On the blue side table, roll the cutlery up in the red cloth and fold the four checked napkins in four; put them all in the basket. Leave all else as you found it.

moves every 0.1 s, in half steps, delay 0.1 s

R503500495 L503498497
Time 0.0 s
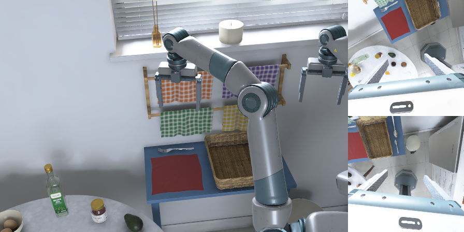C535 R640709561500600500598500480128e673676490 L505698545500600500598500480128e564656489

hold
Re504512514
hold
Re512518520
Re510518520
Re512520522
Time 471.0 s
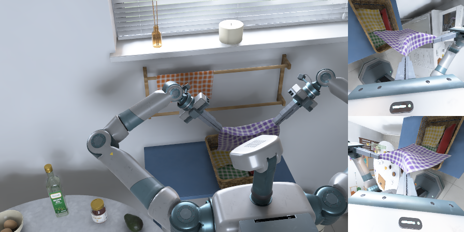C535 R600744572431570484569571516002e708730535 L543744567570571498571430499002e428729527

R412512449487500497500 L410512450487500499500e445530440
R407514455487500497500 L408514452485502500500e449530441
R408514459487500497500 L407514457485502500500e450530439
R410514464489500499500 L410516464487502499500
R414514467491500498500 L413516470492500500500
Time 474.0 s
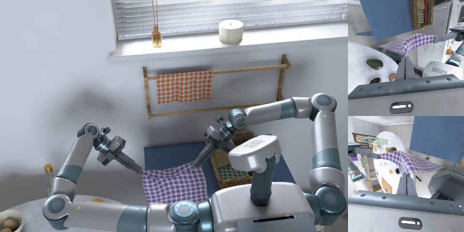C535 R518778551433570476571570507002e648723570 L460778546571570490570429507002e400751471

R504498499 L506498498
R506498500 L508498500
hold
R506498498
hold
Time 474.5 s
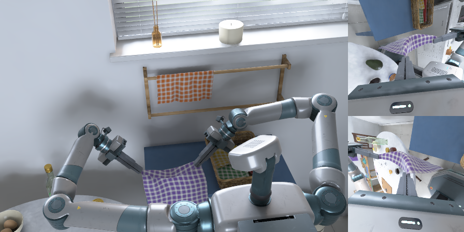C535 R519778552433570476571570507002e649724570 L461778546571570490570429507002e400751471

hold
hold
hold
R498510501 L496508501
R495522503498500501500 L488520503
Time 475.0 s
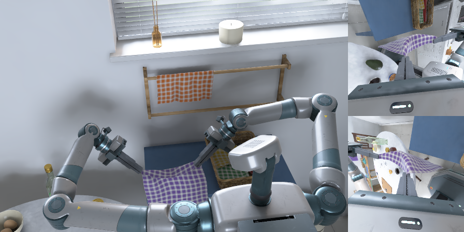C535 R519778551433570476571570507002e649724570 L461778546571570490570429507002e400751471

R489538511 L482536509498500501500
R488546518 L479544516
R490548525 L482546526
R495544535 L488542532
R497538542e494540510 L491538542
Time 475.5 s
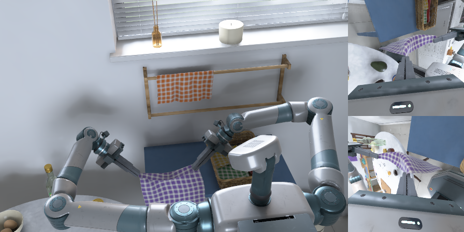C535 R516786555433570475571570507002e647730572 L457786549571569489570429508002e400753473

R500534552e492538508 L493534550
R499526556 L494526555
R498520561502502501500 L495520559
R497512559502504501500 L495512559504498501500
R497508559504504501500 L496508561504496501500e514502552
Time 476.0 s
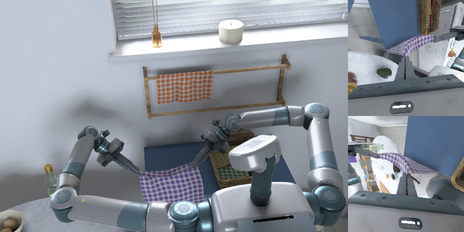C535 R515793568432570476570571507002e646739574 L455793562571570489570429507002e403755485

R496506561504506501500 L496504561506494500500e514498550
R496504561 L496502561
R496504563504506501500 L496502563504496501500
R496502563506506500500 L496502563505494503500
R494500564506506500500e480504503 L496502563507494502500
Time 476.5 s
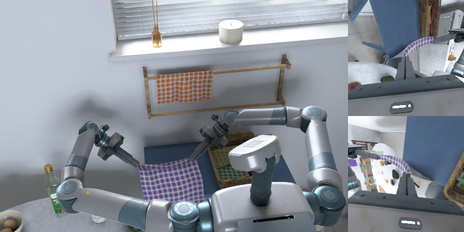C535 R514794581431570480570571506002e644742575 L454794575571570493570429507002e406755495

R494500562506506500500 L496502561509492502500
R496500561509508502500 L496500561509492502500
R496500561509508502500 L496500561509492502500
R496500561509510502500 L496500561509492502500
R495500559509508502500 L497500559509492502500e519498540
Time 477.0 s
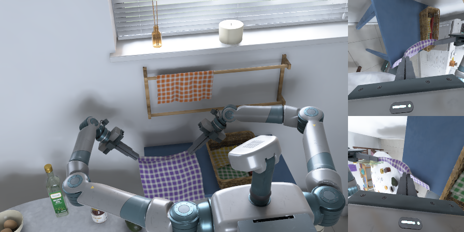C535 R513795593430570487570571507002e641743575 L452795587571571500570429507002e409756502

R497500549508508500500 L497500549506492500500e517498533
R499500535506506500500 L499498535504494501500e514494529
R501500518 L499498519
R502498508 L502498508
hold
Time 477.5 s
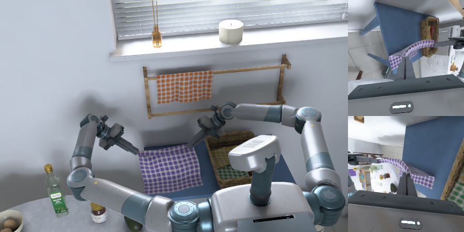C535 R512795602430571493570571507002e639743575 L452795596570571506570429507002e411755507

hold
hold
hold
hold
L503496497
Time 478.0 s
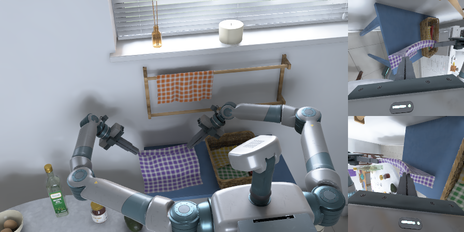C535 R512795602430571493570571507002e639743575 L452795597570571506571429507002e412755508

hold
hold
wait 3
R497496497 L496494499
R493496498 L490492501502498499500
R487494497 L483490507
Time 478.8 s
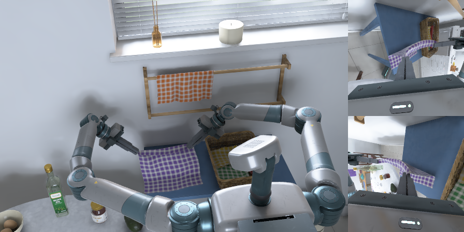C535 R512795602430571493570571506002e638743575 L451795597570571506570429507002e412755508

R485494498 L480488510
R485494500 L479488514
R488496501502500499500 L484490517
R492496502 L489494520
R497498503 L495496520502500501500
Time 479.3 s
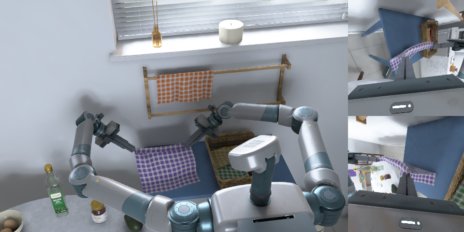C535 R509794603430571493571571507002e636743576 L447793599571570507570429507002e413755510

R502498508 L497498521
R505500509 L502498522
R506502509 L501500520
R505502505 L502500516
L505500509
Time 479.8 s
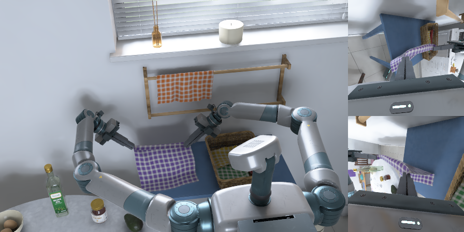C535 R509795605430571493571570507002e635743576 L446793604570571507570429506002e416754515

hold
hold
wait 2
R502498499
R505500503 L505498497
R509502510 L511500495
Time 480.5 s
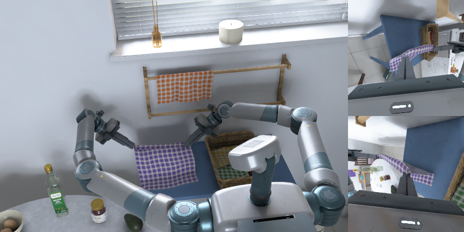C535 R509795605430571493571570507002e635744576 L446794605570571507570429506002e417754517

R518504520 L519506493
R523508531e499516502 L527514491
R527514538e497520503 L531520492
R525520539e496518501 L531526494498500499500
R522526535499500498500e494524500 L526530495
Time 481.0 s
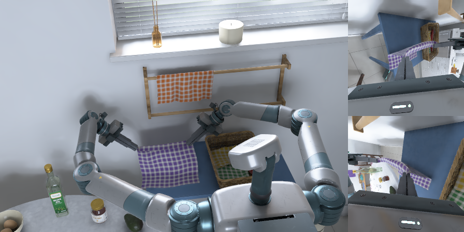C535 R512797611430571493571570507002e636746576 L450796604570571507571429506002e416755515

R515528531 L518532497
R509530527 L511532501
R504536522501502498500 L506538507e512512513
R501542518 L503542512
R500544515501500496500 L502544514
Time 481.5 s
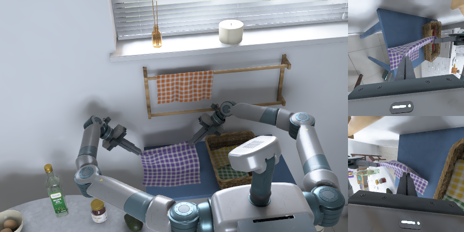C535 R514804617431572493571570507002e634750576 L453804605571570507570429507002e416760515

R502544506 L500542508
R503536495499498496500 L501536496498502501500
R505530480498498499500 L503530481496502501500
R506524467498496499500 L507524465496504501500
R507524459496496499500 L506522455496504501500
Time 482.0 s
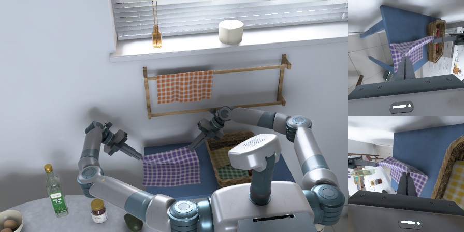C535 R514813617432573492573568507002e632755577 L453813605571570505570429507002e418763517

R506522453495496497500 L507522448496504499500
R505522451495496497500 L506520447496504499500
R505522451495496497500 L508522446496504499500
R508524452496496499500 L507522450496506499500
R506526455494494500500 L508524452494506500500
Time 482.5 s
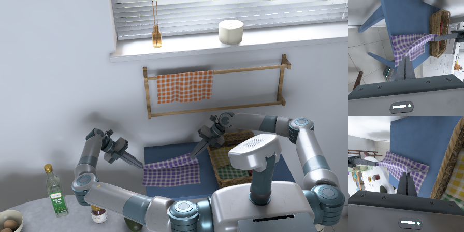C535 R515818607434574487574567507002e635758576 L454818594571571501570429507002e413765508

R507528459494494500500 L507526457494506500500
R506530459494494500500 L506528459494506500500e495506489
R506530459494496500500e500516500 L506530459496506499500
R506530459494496500500e500516500 L506530459496506499500
R506528461494496500500e499518498 L506530461496506499500
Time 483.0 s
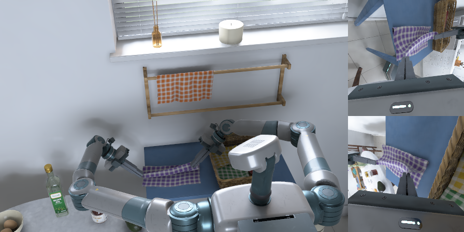C535 R516825599435573482574567507002e637761576 L455825585571570495570429507002e411767504

R506532461495494497500 L505532464494504500500
R505532465495494497500 L504530468494504500500
R505528474497496497500 L505526474
R504518482 L503518481498504501500
R504506491499498498500 L503508489
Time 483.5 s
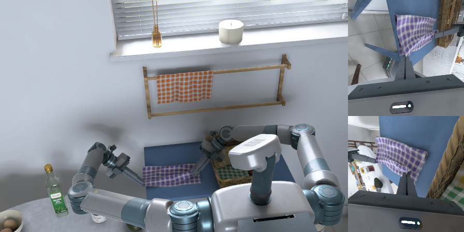C535 R517831592437574477575566507002e637765575 L456831579571570490570429507002e410769501

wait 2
R501498498
hold
L502496499
R503490495 L503490503500498500500
R506480492 L503482510
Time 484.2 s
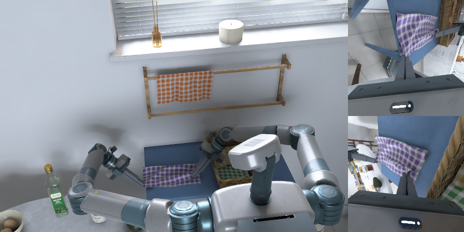C535 R517832592437574476575566508002e637765575 L456832579571570489570429507002e410769502

R508474490 L504476515502496501500
R509474487 L505476517
R509480487 L505482517
R510486485 L505486517502498499500
R510494485 L505492517502498499500
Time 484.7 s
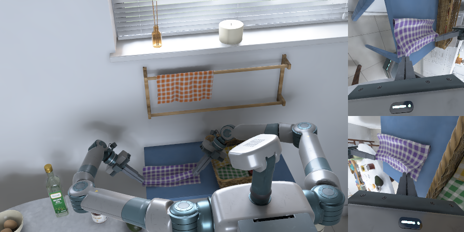C535 R518827589437574477575566508002e639762575 L456828582571570492571429507002e411768504

R510502485499502498500 L505496517
R510510485 L507500517
R508516485499500496500 L506504515
R507514488 L507504511
hold
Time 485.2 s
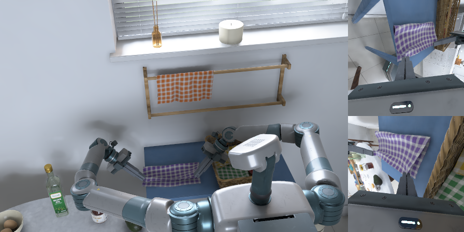C535 R520829587438575477576565507002e641762575 L457828586571570492570429507002e412768506

R503502495
hold
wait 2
R501490504502502501500 L501490502502498499500
R503478510e499484502 L502482508502498501500
R503466520505504503500 L502470516
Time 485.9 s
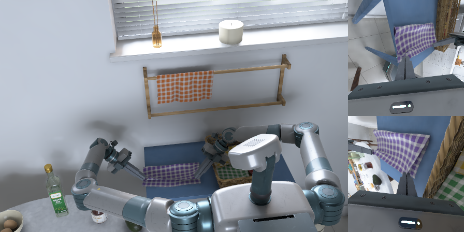C535 R520830587438575477576565507002e641762575 L457828587571570493570429507002e413769507

R503458526505504503500 L504464522502498501500e509488516
R504454532505504503500 L502460529504496501500
R503454534505504503500 L502462531504496501500
R504460536505504503500 L503464532504496501500
R502462537505506503500 L503466532504496501500
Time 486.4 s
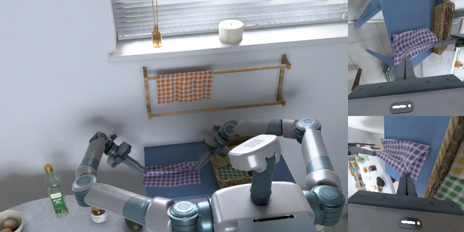C535 R520821593436575481575566507002e642757575 L457821592571571496571430507002e413766509

R502466539507506502500 L501470535504496501500
R502468539507506502500 L502472537504496501500
R503474543507506502500 L503476541504496501500
R503478549505506505500 L504478545504496501500
R502480555505504503500 L504480553504496501500
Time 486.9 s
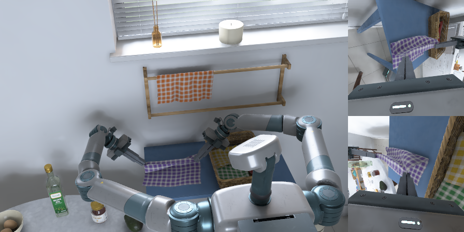C535 R520815603434574487574567507002e642754575 L457815601571571501571430507002e417764516

R502482560505504503500 L502480560506494500500
R501482558505504503500e476498504 L502482560506494500500
R501486551507506502500e482500503 L502486553506494500500e535492546
R502490537507506502500e490500501 L502492539504494501500
R502496522e492506500 L502496522
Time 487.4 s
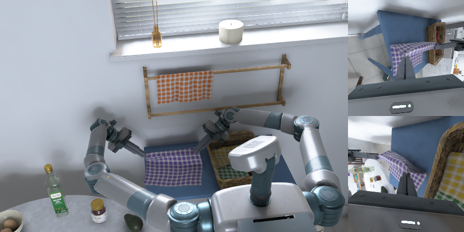C535 R520812615433573492573568507002e639754576 L457812613571570506570429507002e423763525

R503510505e496514499 L501508504
R502518493500500500500e496516501 L502518491
R501522479498498499500e499516498 L503522479498502501500
R503524466496496499500e500514500 L503522466496504501500
R502518454496496499500 L502518454496506499500
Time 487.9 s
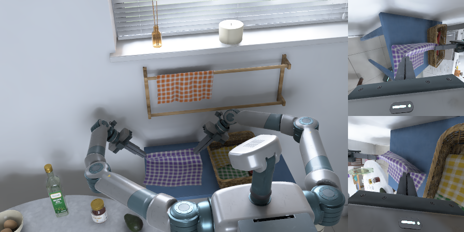C535 R520815613433573492573568507002e639756576 L457816612570571506571429507002e422764523

R504520445495496497500 L501520444496506499500
R503522441495496497500 L503520441496506499500
R501522444495494497500 L501520444494506500500
R502524446493494498500 L502520448494506500500
R503526451493494498500 L503522451494506500500
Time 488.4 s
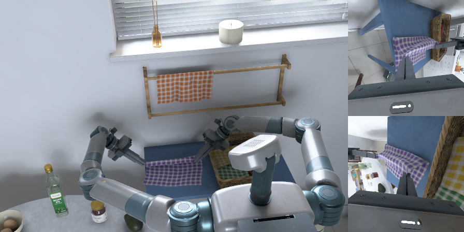C535 R520820603434574488574567507002e641757575 L457820602571571501571430507002e418766517

R504528453493494498500 L504522453494506500500
R503528456495494497500 L502524454494506500500
R503528456495494497500 L502526454494506500500
R501530456495494497500e494514500 L503528456496506499500
R503530456493496498500 L503530456496504499500e491510484
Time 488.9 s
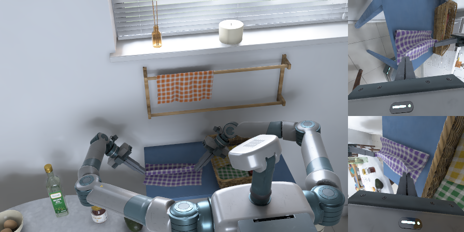C535 R520827593436575481575566508002e642761575 L457827592571570494571430507002e415769510

R501530458495496497500 L504530460496504499500e494510487
R503526466495496497500 L501522466496504499500e497506497
R501518475497496497500 L501518475
R502510485 L500510485498502501500
hold
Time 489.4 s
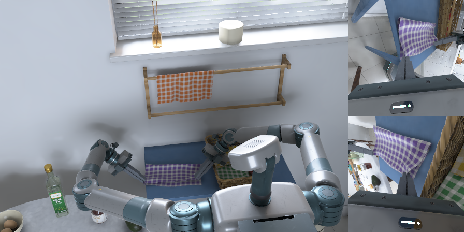C535 R520832587438575477576565508002e641762575 L457832586571570491570429507002e413770508

hold
hold
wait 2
R503500495499504498500 L504500499500504500500
R504502491500506494500 L504502501500506500500
R506506484499510490500 L507506502498510501500
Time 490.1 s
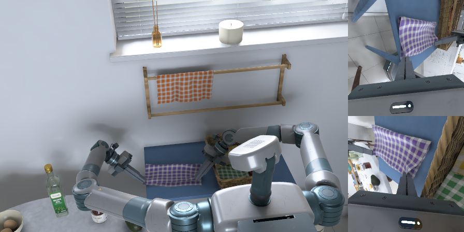C535 R521833586439576478577563506002e641762575 L457832585571570489571429506002e413770508

R505508482501512487500 L507508502498512501500
R505508482499512490500 L507508502498512501500
R507504488500508492500 L505506503500510500500
L502502501500506500500
R505500495 L502500499
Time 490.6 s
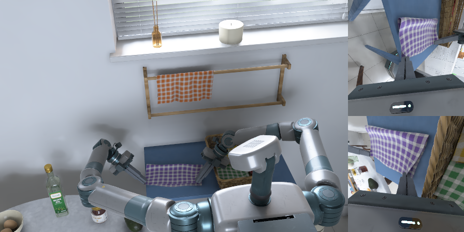C535 R521834583443580482581558501002e640757576 L458834586570570484571429501002e416772513

hold
R501498498
hold
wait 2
R502498493501502498500 L503498497
R503498489501502496510 L503498495500500500510
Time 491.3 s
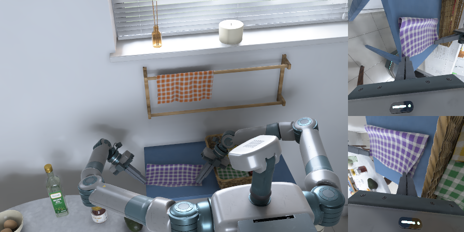C535 R521834583444580482582558501002e639756576 L458834586570570483571429501002e417772514

R503498489502502491506 L503498495500500500506
R506498490501500489500 L501498496502500499504
R507498494501500489508 L499496496
R510496497501500489512 L495496497501500502504
R510494499501500487500 L491496496
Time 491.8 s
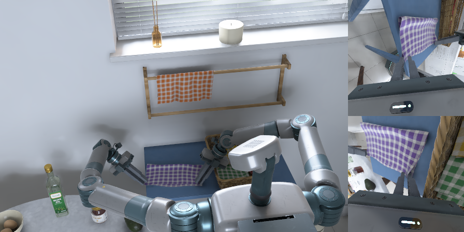C535 R522834582449584483585552501017e637752576 L458834586570570483571429500020e416772513

R514492498500500484500e471468502 L486494495500500500503
R518490497501500479500 L479494493
R522484496501500479500 L475490492
R524478496501498481500 L473488491501498504500
R524468498503498487500 L475484490503498505503
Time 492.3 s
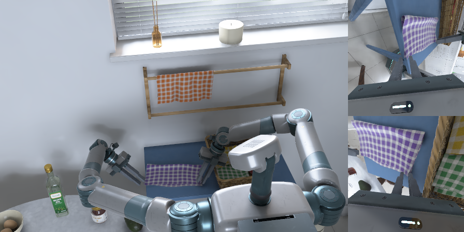C535 R525832581460590483591541501017e632746576 L453834585570569483570429501023e416771512

R526456497504496493500 L475478490505496509500
R526442495506496498503 L477474492506494509500
R530436496506496500500 L484470494508494512500
R534434497505498503500 L493468496507494517505
R541436497505498505500e549466489 L499466498507496519500
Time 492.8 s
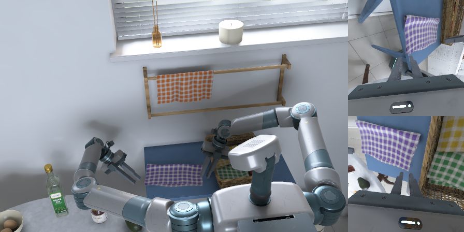C535 R531821581463592485593538505020e636736575 L448829584565575489576435500031e412767506

R548434500503496505503e558468486 L502466499506496521503
R554434500504496507500e564466483 L503462503506496521500
R556434501503496505500e568474482 L505462505506496521500
R552444500503496505500e555478483 L503466505505496517500
R541458499e540486487 L503474503504496514500
